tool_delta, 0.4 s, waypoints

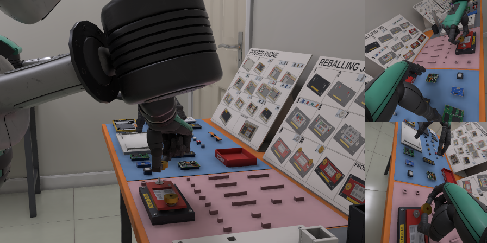R -39 279 830, 0 100 3, 27 -3 96, 10, tips 18 30 106, 18 64 108, 7 45 62, -10 42 56, -22 42 50. L -67 245 1072, 7 95 -29, -79 23 57, 96, tips 15 12 123, 21 -106 124, 4 -106 125, -13 -107 122, -28 -104 102. Base. Camera 335, 0 21 98, 100 0 0

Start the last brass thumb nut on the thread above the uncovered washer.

R504495513501500500490t500504497i500492496m500499501r500500500l501500500 L500500500 B500500501
